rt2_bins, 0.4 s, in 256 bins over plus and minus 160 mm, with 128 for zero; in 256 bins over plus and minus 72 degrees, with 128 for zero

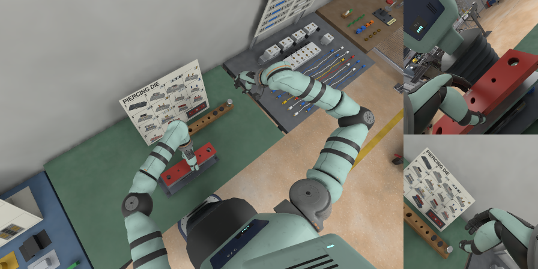R 479 -379 1203, 0 0 -100, 100 0 0, 22, tips 12 22 105, 20 57 105, 6 57 106. L 382 -54 1014, 1 0 -100, 100 1 1, 51, tips 12 -8 105, 21 -71 105, 6 -72 105. Base. Camera 244 64 1844, 24 -27 -93, -60 -80 8

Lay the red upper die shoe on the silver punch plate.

0 128 128 128 128 128 128 186 128 128 128 128 128 128 128 128 128 127 128 125 129 129 129 140 128 128 128 128 128 128 128 128 128 128 128 128
